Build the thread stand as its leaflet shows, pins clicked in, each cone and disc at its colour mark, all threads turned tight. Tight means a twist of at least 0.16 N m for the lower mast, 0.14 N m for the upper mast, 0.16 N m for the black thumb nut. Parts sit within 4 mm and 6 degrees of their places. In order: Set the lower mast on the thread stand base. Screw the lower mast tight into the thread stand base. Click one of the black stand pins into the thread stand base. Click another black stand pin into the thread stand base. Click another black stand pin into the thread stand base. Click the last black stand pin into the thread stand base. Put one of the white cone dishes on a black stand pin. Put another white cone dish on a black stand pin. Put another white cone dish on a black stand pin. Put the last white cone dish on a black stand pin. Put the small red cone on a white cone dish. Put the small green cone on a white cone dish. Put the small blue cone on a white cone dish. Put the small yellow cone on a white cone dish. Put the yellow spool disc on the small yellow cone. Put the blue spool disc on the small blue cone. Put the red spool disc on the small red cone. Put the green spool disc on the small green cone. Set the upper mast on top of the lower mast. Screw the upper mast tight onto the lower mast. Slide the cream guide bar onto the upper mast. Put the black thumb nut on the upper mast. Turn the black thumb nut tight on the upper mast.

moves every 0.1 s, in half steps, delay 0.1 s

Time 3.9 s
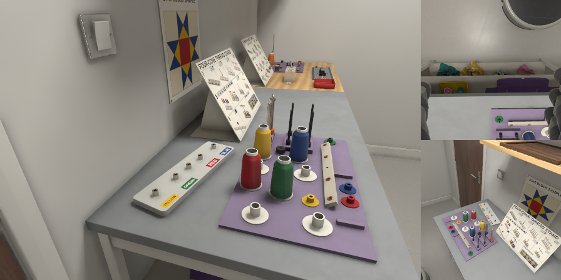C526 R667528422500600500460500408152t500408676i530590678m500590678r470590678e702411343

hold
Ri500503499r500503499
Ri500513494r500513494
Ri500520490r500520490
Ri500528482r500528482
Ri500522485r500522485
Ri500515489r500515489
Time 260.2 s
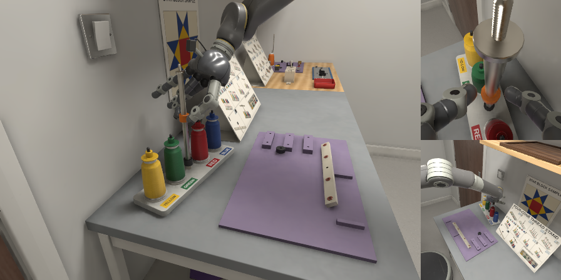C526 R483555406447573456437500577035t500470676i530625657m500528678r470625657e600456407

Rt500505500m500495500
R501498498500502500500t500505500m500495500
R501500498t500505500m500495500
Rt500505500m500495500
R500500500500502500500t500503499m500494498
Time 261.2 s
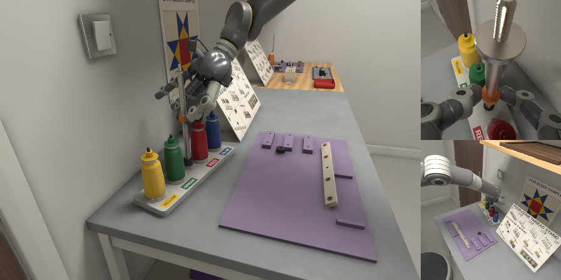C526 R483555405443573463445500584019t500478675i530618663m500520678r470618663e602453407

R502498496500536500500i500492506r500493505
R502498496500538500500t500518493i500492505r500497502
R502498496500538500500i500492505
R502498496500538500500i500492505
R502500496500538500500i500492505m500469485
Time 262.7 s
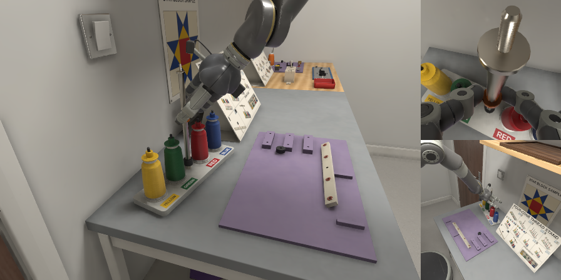C526 R482555404432573512517500599018t500480674i530599675m500521679r470605672e598434393

Rt500504501i500504497m500481493r500505496
Rt500477509i500513492m500512505r500510493
Rt500451508i500516490m500549505r500518487
Rt500440502i500516489m500560502r500516488
Rt500447495i500515489r500510492
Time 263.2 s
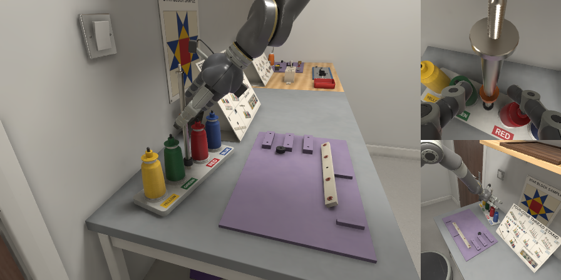C526 R484555405433573512518500598071t500452684i530611667m500546686r470614666e599434393

Rt500466492i500511491m500532493r500505496
Ri500507494r500505496
Rt500492496
R498500499500498500500t500500498m500499498r500505495
R499500502500484500500t500510499m500490499
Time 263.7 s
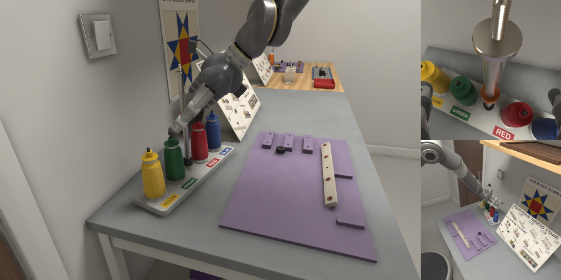C526 R483555404433573512518500598152t500409677i530624657m500589679r470621660e598434393

R500500504500468500500m500490499
R500500506500452500500t500511499m500490499
R503498508500444500500t500508499m500489499
R524496510501456498500t500507500m500488500
R552492511499470497500t500506500m500488500
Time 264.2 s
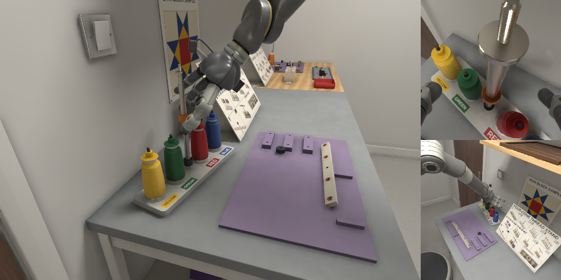C526 R484555405433574488481499598125t500423676i530625657m500572678r470620661e604440401

R578490505502474496500t500506500m500487501
R599492502502474494500t500507499m500487500
R604496500503470493500t500508499m500488500
R606500497506468492500t500508500m500488500
R604502494506466492500t500509500m500488495
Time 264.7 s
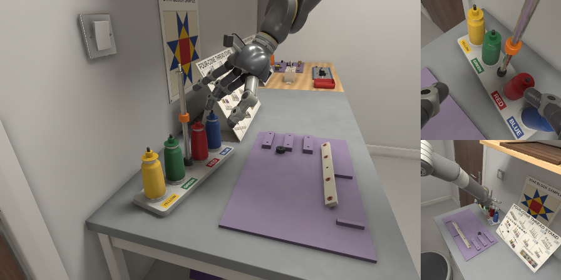C526 R508554406442577474456497590097t500433676i530625657m500554678r470620661e620437407

R603504491506464492500t500509500m500488490
R603504491508464492500t500510500m500487484
R602504489509464493500t500510500m500489487
R602506489509464495500t500510500m500496493
R603508487509464495500t500511494m500497497e547486496
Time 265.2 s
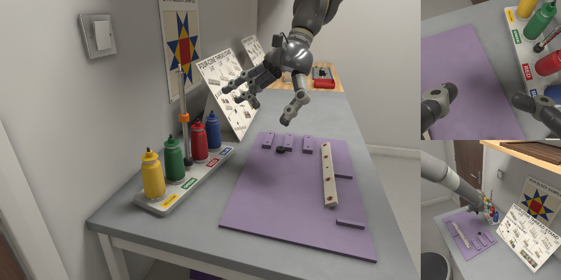C526 R536555403457583465430493571065t500445676i530625657m500534662r470620661e634430407

R603510487509466495500t500512490e546484493
R603510487509466495500t500512485m500499499e541482489
R601512486509470495500t500511488m500499499e541482489
R594514487506474496500t500507498i500498502m500494498r500504497e539484490
R574516490503480497500t500496504i500500501m500500499r500505495
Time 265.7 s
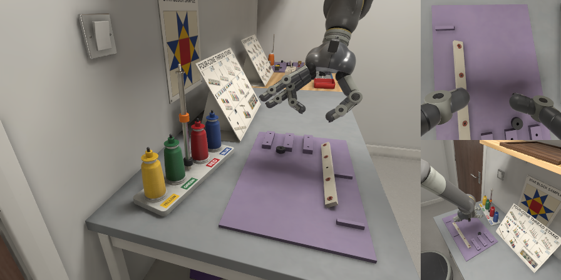C526 R565558399470587461412490546045t500463661i530625657m500532660r470620661e648425405

R548518494503488497500t500498500m500501500
R523512497t500501495r500503497
Rt500503497m500498500r500501499
R503500499t500505499i500497502m500491497r500495504
Rt500500499i500502498m500500501r500500501
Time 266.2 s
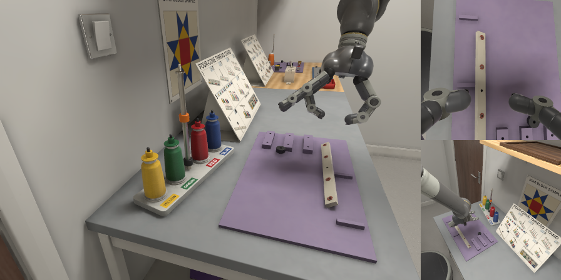C526 R574560398474588461408490539043t500464660i530623659m500531659r470624657e652424404

R500500500t500501498i500504496m500503501r500501499
Ri500505496
Ri500505496
R499502502t500500499i500504496
Ri500502498
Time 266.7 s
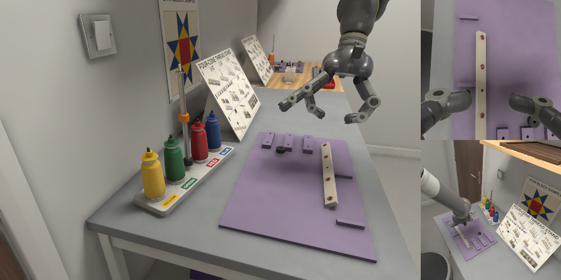C526 R574561398474588461408491539043t500466658i530623658m500532660r470624657e652424404

Ri500502498
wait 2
R500504500
R500514500e502518501
R500530500i500503497e503534499
R500542500e502544501
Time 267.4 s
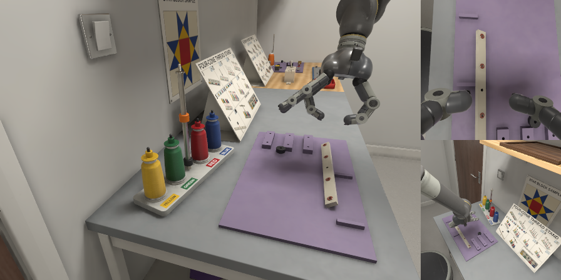C526 R574562399474588461408491539043t500466658i530623659m500532660r470624657e652426405

R500552500e498548506
R500550500e498546506
R500542500e499542502
R501536498e501538498
R501536498e501538498
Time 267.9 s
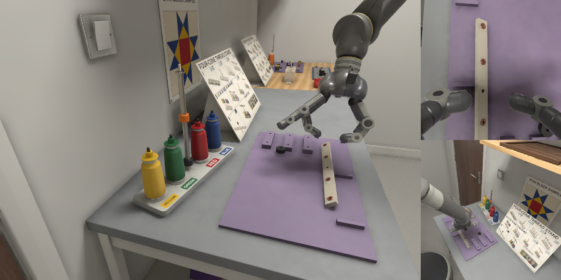C526 R574575399474588461408491539043t500466658i530622659m500532660r470624657e652438406

R500538500e498538499
R500538500e498538499
R500532500e502534496
R500516500e503522493
R500504500e502508494
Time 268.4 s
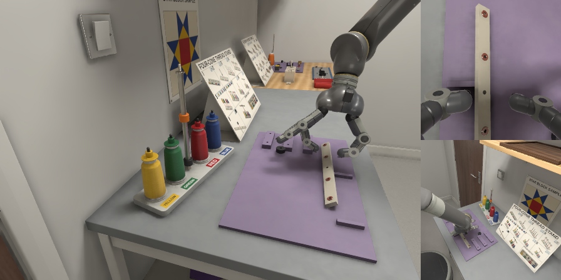C526 R574585399474588461408491539043t500466658i530622659m500532660r470624657e652449405

R500500500e500502500
Re499500502
hold
hold
R500508500
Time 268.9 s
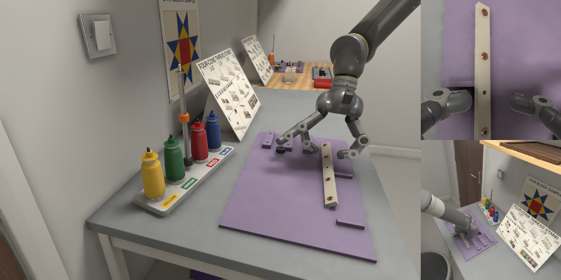C526 R574586398474588461408491539043t500466658i530622659m500532660r470624657e652449404

R502520501499498502500
R503530499
R503534499
R500528500
R499520502
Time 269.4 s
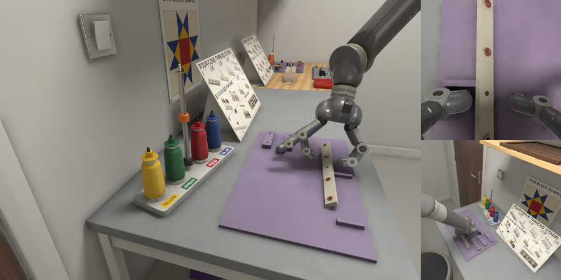C526 R574592398474588460408490538043t500466658i530622659m500532660r470624657e652454408

R497512503
R493508501
R493506501
R492504503
R490504502
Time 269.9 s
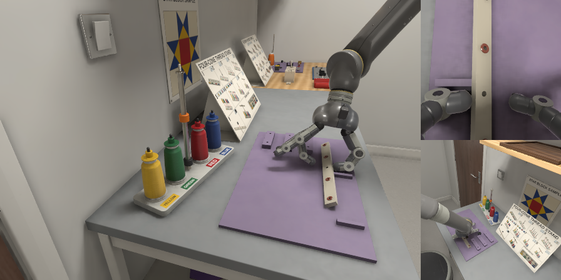C526 R573595399474588460408490538043t500465658i530622659m500532660r470624657e650457410

R490504502
R491504505
R494502504
R495502502
hold
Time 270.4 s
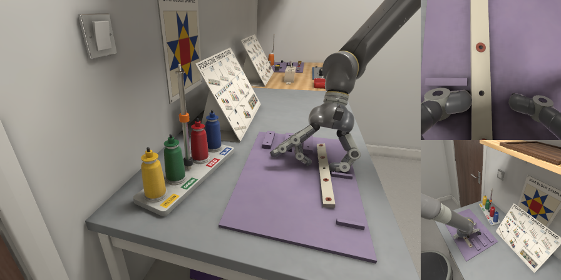C526 R571596400474588460408490538043t500465658i530622659m500532660r470624657e648458411

hold
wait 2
Rt500503500i500502498m500499500
R501500498t500507500m500495500
R504500495500498500500
R506502496t500501500i500503497m500495500
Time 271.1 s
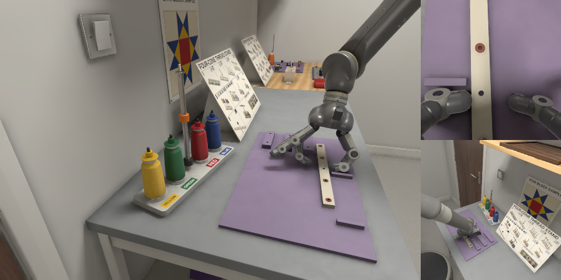C526 R571596400474588460408490538041t500467658i530622660m500531660r470624657e648458411

R508502497500498500500t500498500m500495500
R508502497500498500500m500495500
R508504497500498500500m500495500
R506504496500498500500m500495500
R505504498500498500500m500495500
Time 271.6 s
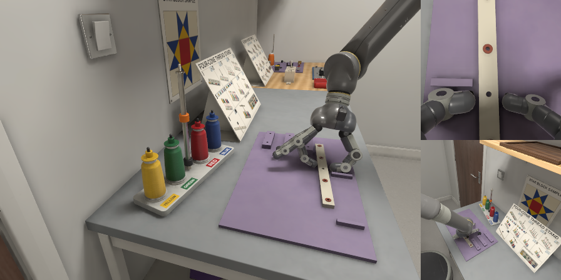C526 R572596399475588460407490536030t500470657i530621661m500523660r470624657e649458410

R503504497m500495500
R503504499t500500501m500499500
Rt500501501i500503497m500498499r500498502
Rt500502501i500500499m500497498r500496504
Rt500503501i500499501m500495498r500494505
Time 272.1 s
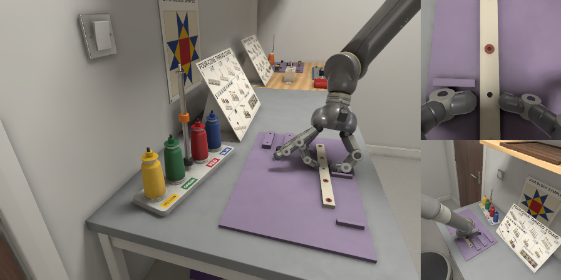C526 R573597399476588459407490535025t500471656i530621661m500519660r470624657e648458410

Ri500499501r500492506
Rt500503500i500499500m500496499r500492506
Rm500496499r500493505
Rt500503500
Rt500504500i500495504
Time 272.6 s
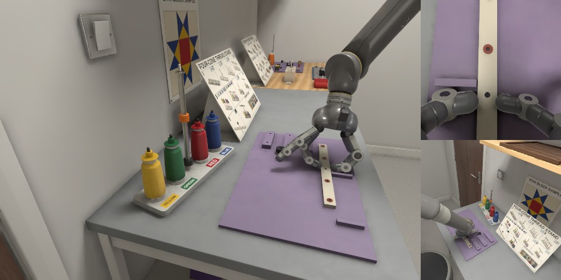C526 R573597398475588460407490535019t500473657i530616664m500515659r470618662e649458410

Rr500494504
Ri500495504m500496499
Ri500498501r500495504
Ri500501499
Ri500500499
Rt500504499i500499500r500494504
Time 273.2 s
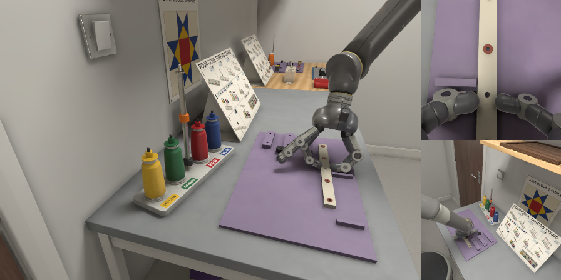C526 R573596399475588460407490535017t500474657i530612667m500515659r470616664e649457410

hold
R498504499
R498502499
R498500499
R498498499
R500492500
R500486500i500500501m500495498r500496503
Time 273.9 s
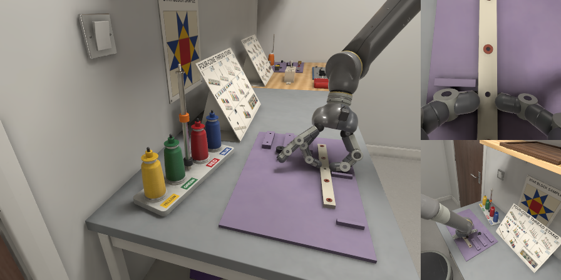C526 R573596399475588460407490535017t500475657i530610668m500515660r470614665e649457410

R498468499t500505499i500496503m500493497r500494504
R493446501t500503499i500493504m500495498r500493504
R481420505500502500500i500495503r500493504
R467402506498504499500t500504498i500495503m500494497r500494504
R451394508498506499500i500494503m500493496r500494504
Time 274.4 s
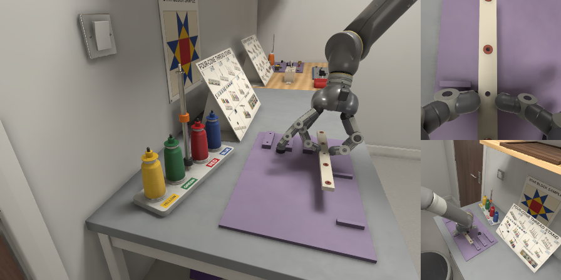C526 R570581399475588460407490536016t500475658i530605671m500515660r470605671e651449404

R435398510498506499500t500505498i500493503m500492496r500493504
R421404512498506499500t500506498i500494503m500491496
R414412514498506499500t500506497i500496502m500490495
R410418514498506499500t500507497i500497502r500497501e461494490
R406424513498506499500m500489494e456502497
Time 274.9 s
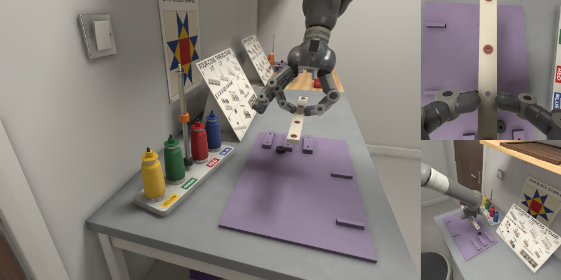C526 R550554402473588461410491542016t500476658i530597675m500515660r470597675e644438394

R401428513500508500500i500498501r500498501e449506498
R398432511500508500500
R396434511500506500500
R394438510500506500500
R394440510500508500500
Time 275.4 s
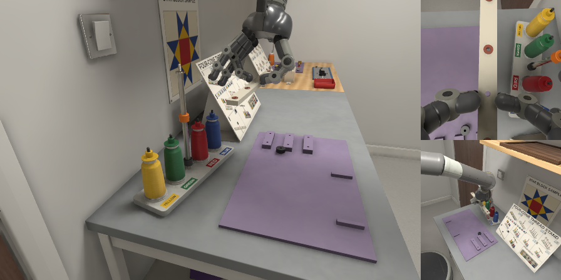C526 R522535406472588462412493548016t500476658i530595676m500515660r470595676e629441393

R395442508
R396442506499506502500
R401448504501506503500
R426460500502504501500
R452474495
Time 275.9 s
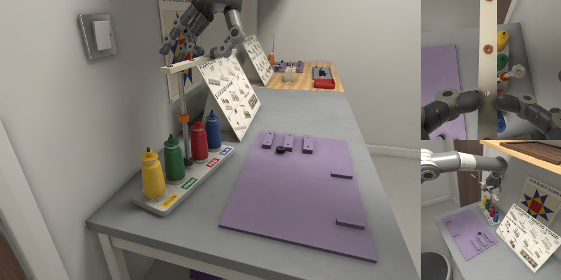C526 R495519407471588463415494552016t500476658i530595676m500515660r470595676e606450392

R477486497501502503500
hold
hold
hold
R485504500
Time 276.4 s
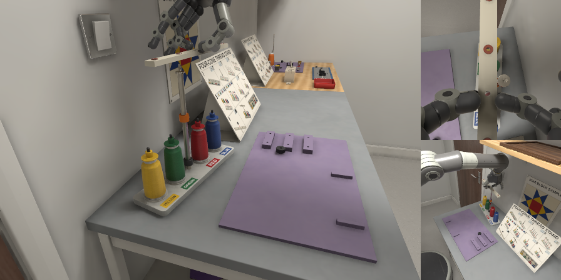C526 R490517406470588464416493553016t500476658i530595676m500515660r470595676e601453390

R470506500
R460510496
R462510497500502500500
R477508499
R491506501
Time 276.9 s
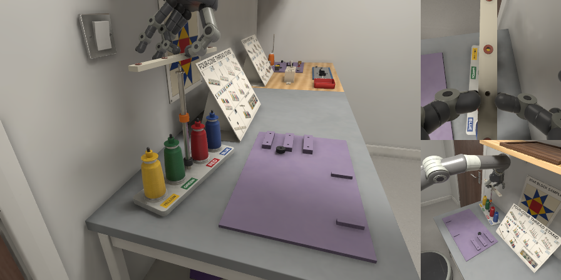C526 R482519406470588464416493554016t500476658i530595676m500515660r470595676e593460389

R499504502
R500504500
R501506498
R501510498
R500508500
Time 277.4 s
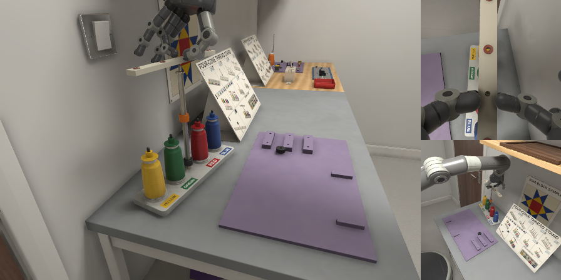C526 R481521406470588464416493554016t500476658i530595676m500515660r470595676e592461389

R499506502
hold
hold
hold
R500508500
R500514500
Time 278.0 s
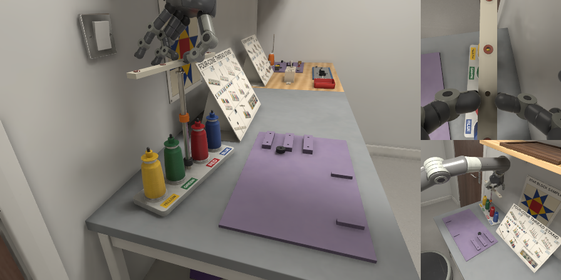C526 R481522406470588464416493554016t500476658i530595676m500515660r470595676e592461389

R501516498
R503512499
R502506501
hold
hold
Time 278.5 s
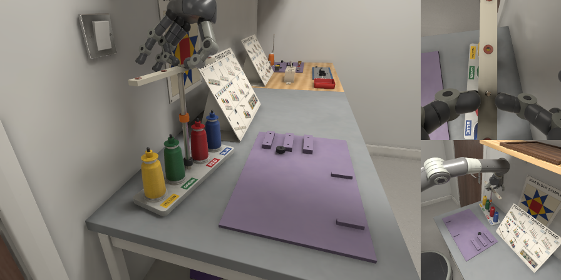C526 R481525406470588464416493554016t500476658i530595676m500515660r470595676e593461390

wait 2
Rt500506498m500490495
Rt500501503i500505498m500498503r500504498
Rt500479518i500515492m500524518r500515492
Rt500451521i500521487m500557521r500517491
Rt500436514i500521486m500571513r500516490
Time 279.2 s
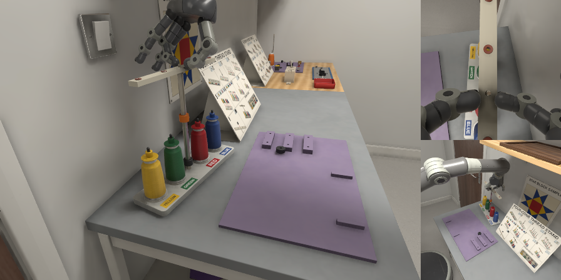C526 R482525406470588464416493554021t500473663i530600674m500518666r470599674e593461390

Rt500453504i500516489m500553501r500515489
Rt500471496i500510492r500512491
Rt500487496i500506495m500509497r500510492
hold
R502498501t500501499m500498499
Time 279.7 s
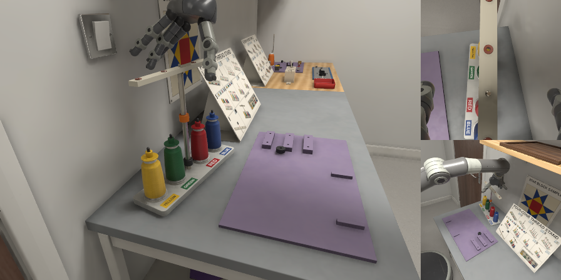C526 R481525406470588464416493554152t500410677i530623659m500589679r470622659e593461390

R513482505500504500500t500511499m500489499r500501499
R530466511498510499500m500489500e536470507
R561458521498516499500t500510499m500489500e567448511
R586464534498522499500t500508500m500489500
R601478538497528501500t500507500m500489500
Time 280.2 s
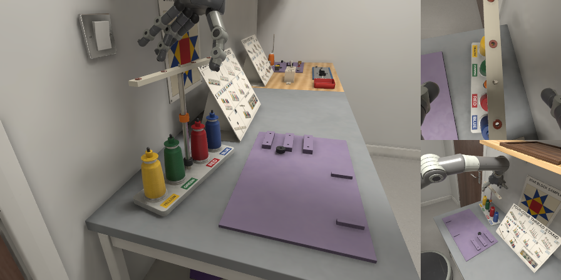C526 R488520409467588466420494560135t500420676i530625657m500578678r470624657e601454391

R606496538496530500500t500506500m500489500
R604512537496532498500t500506500m500489500
R601524538496534498500t500507500m500489500
R599532537496534498500t500508500m500489500
R598538535496534500500t500508500m500488500
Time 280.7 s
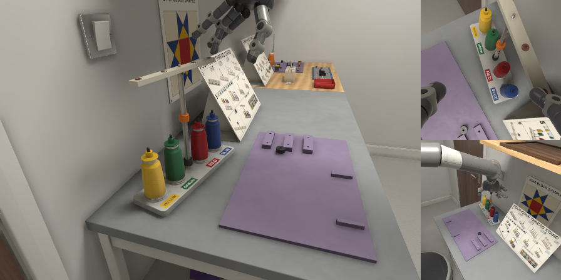C526 R516520419458587475442495581109t500429676i530625657m500561678r470625657e628436388

R593548532496534500500t500509500m500488500
R587556530496534500500t500509500m500488500
R582566528496532500500t500509500m500488500e542490492
R576576525496532498500t500509500m500495500e538498503
R567586522498530499500t500509500m500495500e528506512
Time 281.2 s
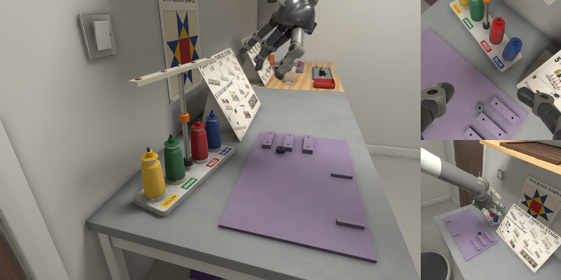C526 R541534429451586487471498596080t500440676i530625657m500544678r470625657e643430382

R555596514499526502500t500509500m500496500
R538606503499520502500t500511500
R522612494500512500500t500511500
R505612483501506498500t500501499m500497499
R491606475t500503499i500497503m500492499r500497502
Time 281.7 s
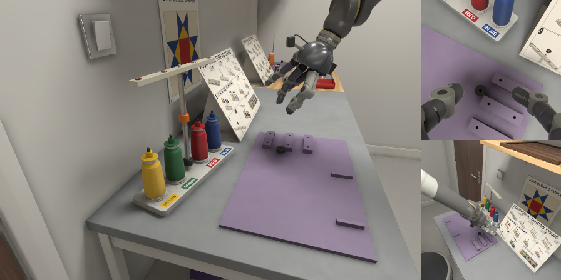C526 R554562432448585496492500600061t500454677i530625657m500538678r470625657e648436391

R489582474i500499500m500499500r500500499
R492554477t500506499i500498501m500496499r500499501
R497526486t500503500i500501499m500504500r500502498
Rt500504500i500503497
Ri500503497m500504501
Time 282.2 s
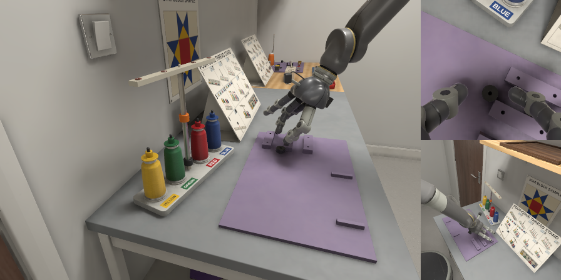C526 R553581426449586497494500600052t500458675i530619662m500534677r470624658e645446401

Ri500505496
R499502502t500503500i500505496m500496500r500501500
R499510502t500511500m500495500
R500520500m500495500
R500528500t500505500m500495500
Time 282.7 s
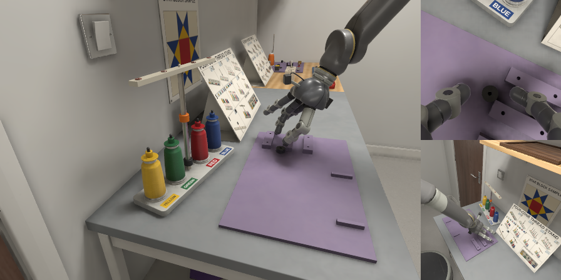C526 R553582426449586497493500600049t500462676i530624658m500535678r470626656e645446401

R500532500t500504500m500495500
R502530501t500501500m500499500
R503528499t500504500i500498502m500495499r500498501
R500520500t500501500i500499500m500498500r500499500
R500514500t500503500i500499501m500495499r500499501
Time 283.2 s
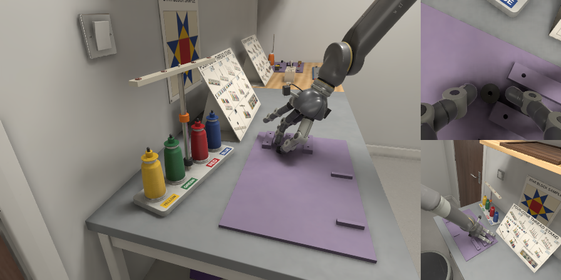C526 R553590426449586497493500600036t500470676i530625657m500529678r470624657e644452406

R500506500t500499500i500501499m500500501r500502499
Ri500504496
Ri500503497
hold
Rt500504501i500502498m500497501r500502498
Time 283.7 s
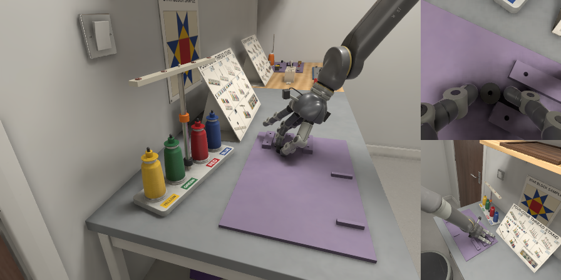C526 R553592426449586497493500600034t500470676i530622659m500528678r470624658e644453407

Rm500496500
Rm500496500
Rt500506500i500502498m500495499
Rt500506500m500495499
Rt500506499m500495499
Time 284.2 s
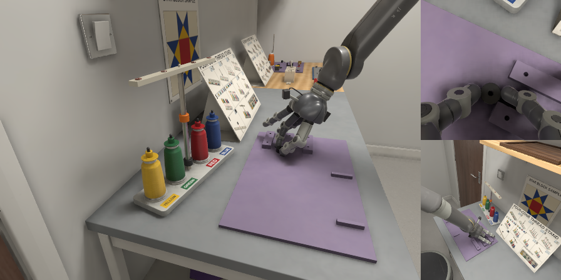C526 R553592426449586497493500600024t500475676i530621660m500523679r470624658e644453407

Rt500506499i500502498m500495499
Rt500506500
hold
Ri500502498
hold
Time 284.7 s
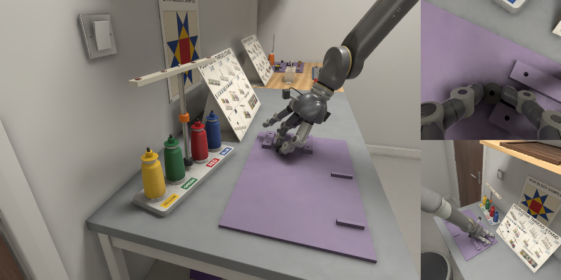C526 R553592426449586497493500600022t500478677i530619662m500523679r470624658e644453407

hold
R500478500
R500454500
R500424500
R500404500
R500392500
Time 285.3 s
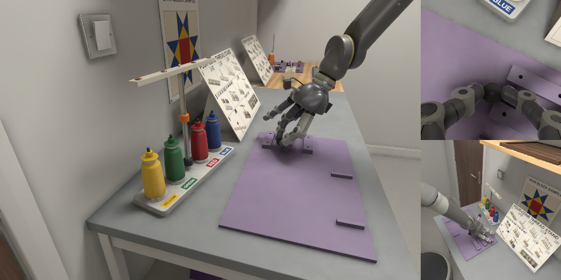C526 R553582426449586497494499600022t500479678i530617663m500524679r470624658e645446402

R498388499
R490388502498496499500
R479392504497492501500e505462448
R460400503499484502500e498478469
R445410503500476500500e483494489
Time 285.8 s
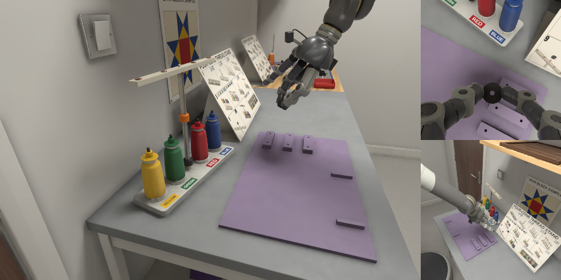C526 R551552426449586496491500600022t500479678i530617663m500524679r470624658e647430383

R429420498498470499500
R422430494498466499500
R420436490500464500500
R417444487499464502500
R412452483499464502500
